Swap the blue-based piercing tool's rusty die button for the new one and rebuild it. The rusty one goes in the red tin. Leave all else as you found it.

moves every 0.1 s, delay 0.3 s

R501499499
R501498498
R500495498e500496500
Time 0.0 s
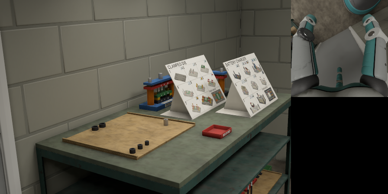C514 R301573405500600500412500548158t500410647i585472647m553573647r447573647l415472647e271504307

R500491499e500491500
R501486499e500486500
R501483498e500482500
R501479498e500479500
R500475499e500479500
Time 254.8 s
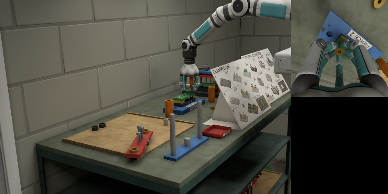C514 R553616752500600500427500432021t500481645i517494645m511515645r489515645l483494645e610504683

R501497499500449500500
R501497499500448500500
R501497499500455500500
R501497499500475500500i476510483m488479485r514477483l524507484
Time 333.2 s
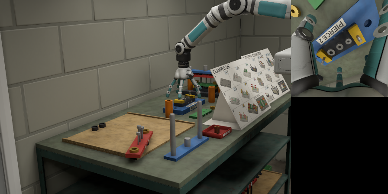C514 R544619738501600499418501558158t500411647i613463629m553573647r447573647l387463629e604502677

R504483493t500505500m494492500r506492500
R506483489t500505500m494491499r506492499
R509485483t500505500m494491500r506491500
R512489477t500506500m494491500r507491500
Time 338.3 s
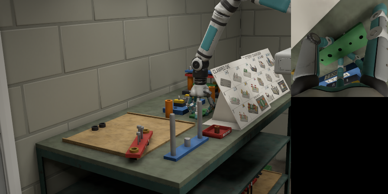C514 R561635702500600500419500559050t500465645i602467638m516528644r485528645l397466637e603486668

R501490501
R500480502
R498470506500499500500m493473487r507472486l503501501
R496463511
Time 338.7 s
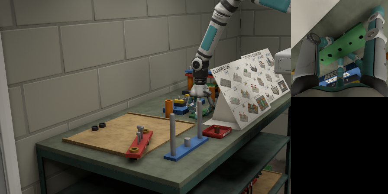C514 R561635703500600500419500559050t500465645i600468640m516528645r484528645l402468641e603486668

R493465518m494473487r506472486l503501501
R491471524m495473487l504501502
R489476528
R487478529500499500500
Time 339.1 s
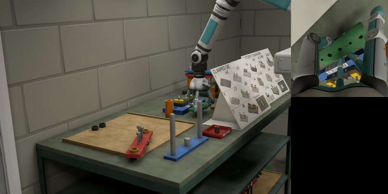C514 R559625705500600500418500558050t500464645i600468640m516527645r484528645l407470643e606479666

R488479529m496473487r505472486
R488479529
R488478529m497473488r504471486
R488479529
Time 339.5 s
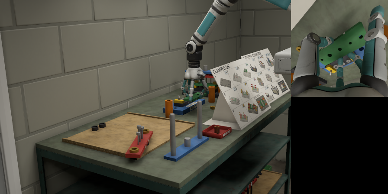C514 R554615717500600500418500557050t500464645i600468640m516527645r484527645l411471645e608479668

R487481530501499501500t500535480m497473488r503471487
R488488528
R491503521m498473488r502471487
R495516513
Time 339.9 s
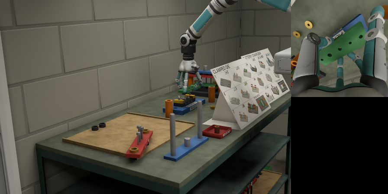C514 R548607730500600500418500557050t500464646i600468640m517527645r484527645l411471645e608484672

R499518506m499472488
R501512501
hold
R501498499m500472489r501471487
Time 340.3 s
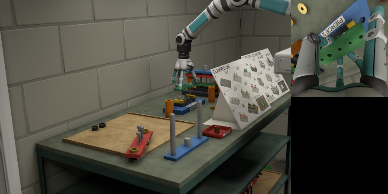C514 R544608739499600500417499556051t500464646i600468640m517527645r483527645l411471645e606494676

hold
Rm501472489r500471487
R501498500
R501499500499500499500
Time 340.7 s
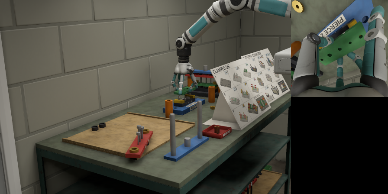C514 R544612740499600501417499556051t500464646i600468640m517527645r483527645l411471645e606496676

R501501499m502472489r499471488
R500502499
R500503499r498471488
R501504499499500500500
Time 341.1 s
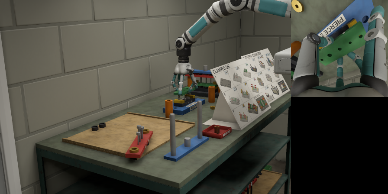C514 R544613740500600500417500556051t500464646i600468640m517527645r483527645l411471645e606498677

R502505499
R502505500500500500500m503472489r497470488
R501503500
hold
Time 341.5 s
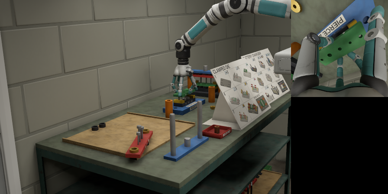C514 R543616740500600499417500556051t500464646i600468640m518527645r483527645l411471645e605500677

R501499499m504472489r496471488
hold
hold
R501500500m505472489r495470488
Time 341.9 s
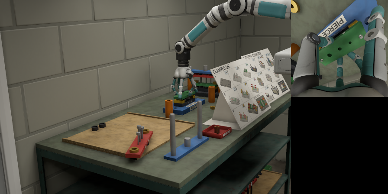C514 R543618740500600499417501556051t500463646i600468640m518526645r483527645l411471645e605502677

R501504500
R502503499
R502499499
Rm506472489r495471488
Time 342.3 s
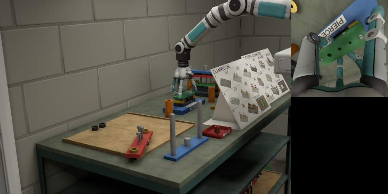C514 R543619740500600499417500556051t500463646i600468640m518526645r483526645l411471645e605503677

hold
R501500499t500528486m503479492r498478491
Rt500510496m500494498r501494498
Rt500501500m500501500r500501500
Rt500499500m501501500r499501500
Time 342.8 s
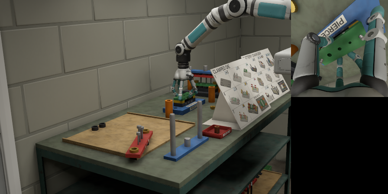C514 R543620740500600499417500556051t500463646i600468640m518526645r482526645l411471645e605504678

hold
Rm502500500r498500500
Rt500498500m503502500r497501500
Rt500493500i504498497m507507501r492507501l492497496
Rt500491500i508497493m508509501r491509501l487496492
Rt500495500i508497493m506506501r494507501l487496492
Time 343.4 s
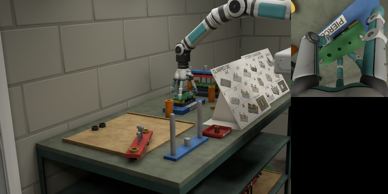C514 R543620740500600499417501556056t500460646i600468640m518528645r482529645l411471645e604504678

Rt500500501i507498494l487496491
Ri506498495l488496491
Rt500502500i505498496l491497493
Rl495498495
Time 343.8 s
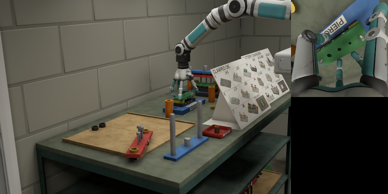C514 R543621740500600499417501556075t500452646i604466637m526536646r474536646l400468639e604504678

Ri504499497
Ri504499496l499500499
hold
R501498500i504499496l498499498
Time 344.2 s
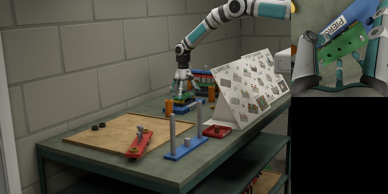C514 R543621740500600499417501556075t500455647i608465634m527536646r473537646l388464630e604504678

R501494500i502499498l496499496
R502489500
R502484499
R501482499i504499496
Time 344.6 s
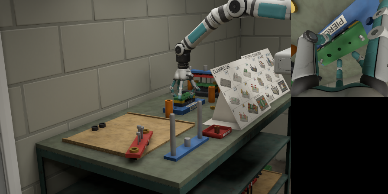C514 R543620740500600499417501556075t500455646i609465633m527536646r473537646l390464632e604504678

R501484500
R501489500
R501494500
hold
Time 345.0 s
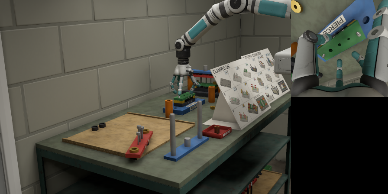C514 R543614740500600499417500556075t500455646i609465633m527536646r473537646l389464631e605500677

hold
Rt500497501i502499498m501502501r499502501l498499498
Rt500487504i496501503m508511503r492510503l505501504
Rt500472503i487504509m517524503r483523503l515505510
Rt500466501i480506512m522531500r478530500l522507514
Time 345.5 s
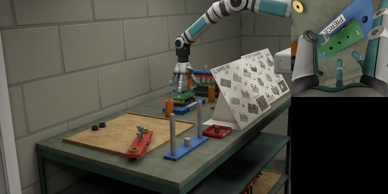C514 R543612740500600499417501556075t500455646i609465633m527536646r473537646l389464631e606498677

Rt500472497i484505508m518526497r481526497l518506510
Rt500482496m511515496
Rl503501500
Rr499502499
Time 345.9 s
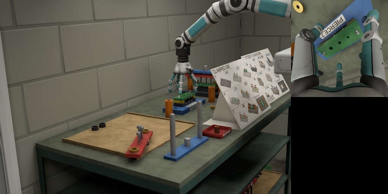C514 R543612740500600499417501556139t500423650i590471646m546563650r454563650l409470646e606498677

hold
Rt500502500i499500500m500499500r500499500l500500499
R501497499t500507500i496501500m497496500r502497500l504501500
R502495499t500510500i493502500m495494500r504494500l507502500
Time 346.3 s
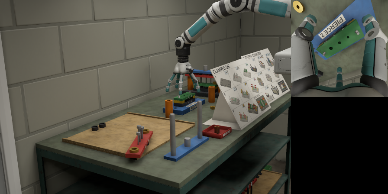C514 R543612740500600499417501556158t500410646i586472647m553573647r447573647l415472647e606498677

R503493499t500511500i491503500m494492500r506492500l509503500
R504492500500501500500t500509500i490503500m494492500r506492500l510503500
R506493500t500506500i490503500m494492500r506492500l510503500
R509495500500501500500t500504500i490503500m494492500r506492500l510503500
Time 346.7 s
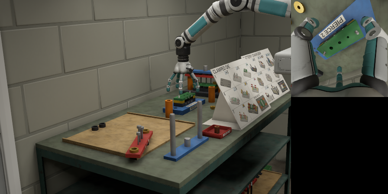C514 R544611739500600499417501556150t500419647i580474647m549567647r451568647l420474647e606498677

R512497500500501500500t500504500i490504500m494491500r506492500l510503500
R513497500500501500500t500505500i490504500m493491500r506492500l510503500
R515499499500502500500t500507500i490504500m493491500r506492500l510503500
R516499500500502500500t500508500i489503500m493491500r506492500l510504500
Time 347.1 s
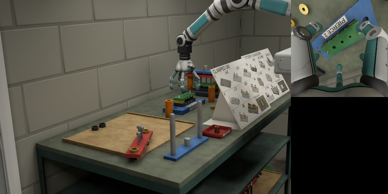C514 R546609740500600499418501558127t500427647i567478647m541557647r458558647l433478647e607494676

R518499500500502500500t500508500i489503500m493491500r506491500l510504500
R519499500500503500500t500508500i489503500m493490500r507491500l511504500
R520498500500503500500t500508500i489504500m493490500r507491500l511503500
R521499500500503500500t500508500i489504500m493490500r507491500l511503500
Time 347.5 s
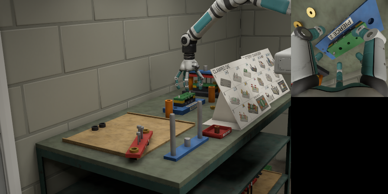C514 R552609740500600499420501560104t500436647i555482647m533546647r465548647l445482647e609490677

R521499501500504500500t500509500i489504500m493490500r507491500l511503500
R521499500500504500500t500510500i489504500m493490500r507490500l511504500
R521499500500504500500t500511500i489504500m493491500r507490500l511504500
R522499500500504500500t500511500i489504500m494491500r507490500l512504500
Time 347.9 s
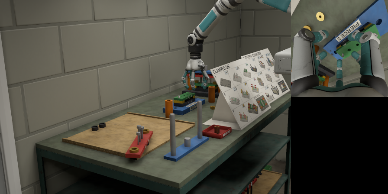C514 R561608740500600499423500563079t500446647i542486647m525535647r473537647l457486647e613485677

R521499500500504500500t500511499i494502499m497495499r504494499l506502499
R521499500500504500500t500511499i494501499m497496499r504495499l506502499
R522499499500504499500t500511500r503496500
R521499500500503500500t500503499i492502497m495494497r505493497l508503497
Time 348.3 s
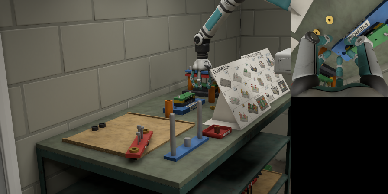C514 R570608741500600499427500568052t500460647i529491647m517524647r481526647l470490647e617481678

R521500500500503500500t500499500i500500501m500501500r500499500l501500500
R521501500500504500500t500501501i501500501m501501501r499500500
R520502500501504500500t500503501r499502501
R520505499500504500500t500504500
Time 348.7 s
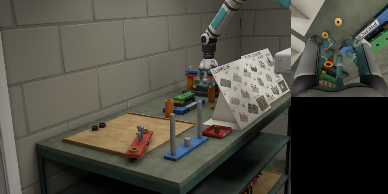C514 R579609741500600499431500572037t500469646i523492645m514520645r486520646l477493645e621477679

R518508499500503500500t500509496i487504494m492489494r508490494l513504494
R516511500500503500500t500501500i501500500m500499500r500500501l499500500
R513514500500503499500t500499501m502502501r498502501
R510515500500503499500t500498502i506498503m504505503l494498503
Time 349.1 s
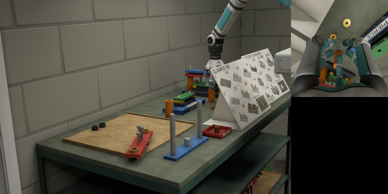C514 R587610741500600500435500576038t500472646i525492647m515521646r485521646l475492646e625475680

R506514499500502500500i503499501
R504513499501502501500
R503513499
R502512499500501500500
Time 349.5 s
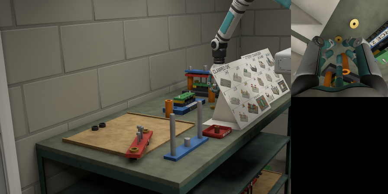C514 R592617741501600499438501579036t500473647i525492647m515521646r485521646l475492646e626478682

R501510500500501500500
R501509499500501500500
R500507499500501500500
R500506499
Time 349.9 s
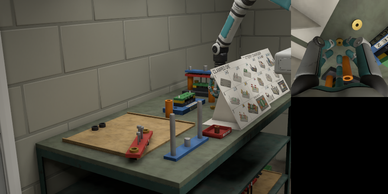C514 R593623741500600500440500580037t500474647i525492647m516521647r484521646l475492647e626481684

R501505500
R501503500
hold
R500500499
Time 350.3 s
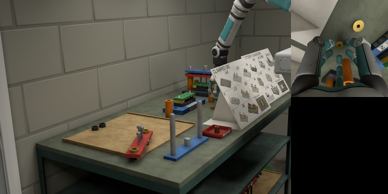C514 R593626741500600500441500581037t500474647i525492647m516521647r484521646l475492647e625484685

hold
R501499499
hold
R501502500
R500507500
R501510500
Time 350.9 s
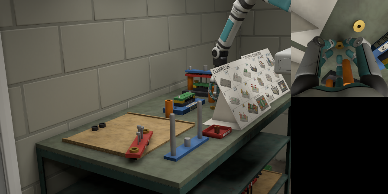C514 R593627741500600500441500580037t500474647i525492647m516521647r484521646l475492647e625485686

R501511499
R501510500
R500508499
R500505499
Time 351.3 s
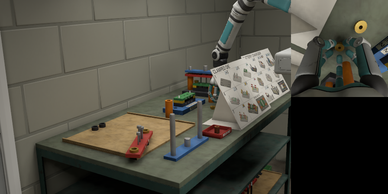C514 R593631741500600500441500581037t500474647i525492647m516521647r484521646l475492647e625487687

hold
hold
Rt500501500i499500500m499499500l501500500
Rt500504500i496501500m497496500r502497500l504501500
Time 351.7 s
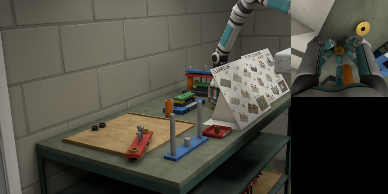C514 R593634741500600500441500580037t500474647i525492647m516521647r484521646l475492647e624490688

Rt500505500i495502500r503497500l505502500
Rt500505500i495502500m497496500r503496500l505502500
Rt500505500i495502500m497496500r503496500l505502500
Ri496501500r503496500
Rt500504498i495502497m496495497r503496498l506502497
Rt500509495i488504493m492489492r507491494l513504493
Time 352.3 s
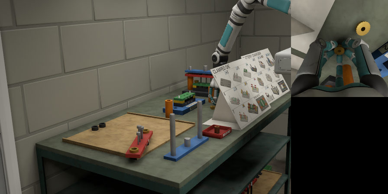C514 R593634741500600500441500580028t500478647i521493647m513517647r487519646l479493647e624490688

Rt500513492i484505489m488484488r510487490l518506488
Rt500509495i488503493m491488492r507490493l514505492
hold
Ri489503494m491488492l513505493
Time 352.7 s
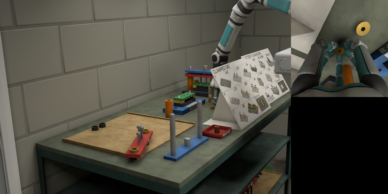C514 R593634741500600500441500580023t500481646i518495646m512516647r489516646l481494647e624490688

hold
hold
R501492499501497500500
R500484500501492500500
R497477501500482500500
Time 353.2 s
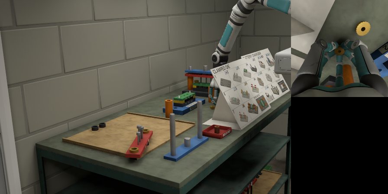C514 R593634741500600500441500580022t500481646i517495645m511515646r489515645l482494646e624490688

R493473501500472500500
R487473503500463500500t500510494i487503493m490486490r508489493l515506491
R482476504500457500500t500512494i485504492m488485489r509488492l517507490
R478480505500454500500t500513492i483504490m487483487r510486490l519508488
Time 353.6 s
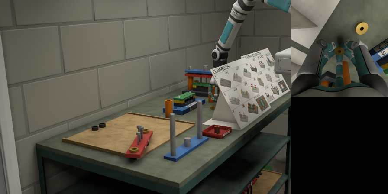C514 R592628742500600500430500571022t500481646i517495645m511515646r489515645l482494646e625486686

R477483506500453500500t500513493
R478485506500453500500i484504491
R479486506500453500500
R479486506500453500500
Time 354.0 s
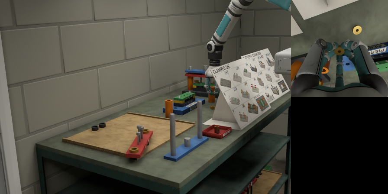C514 R585618743500600500402500517022t500481646i517495645m511515646r489515645l482494646e623482683

R479486505500453500500
R478486505500452500500
R478486506501452500500
R477485506501453501500
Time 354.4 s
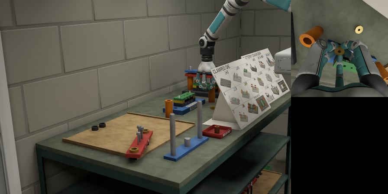C514 R575612746500600500414500449021t500482646i517495645m511515646r489515645l482494646e620484682

R476485506500453501500
R475489507500455500500
R475496507500458500500
R481507505500464500500
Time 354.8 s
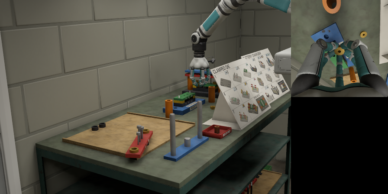C514 R565606749500600500469500405021t500482646i517495645m511515646r489515645l482494646e616487681

R490517502500472500500
R497519500500484501500
R500513500
R501506500t500511494i487502493m488486490r508489493l516508490
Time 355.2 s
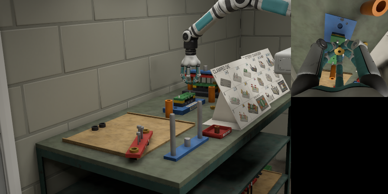C514 R554605752500600500531499405021t500482646i517495645m511515646r489515645l482494646e612496681

R501501500501500500500t500509496i490501496m490489492r506492495l513507492
hold
Ri490502495
R501499499t500509495
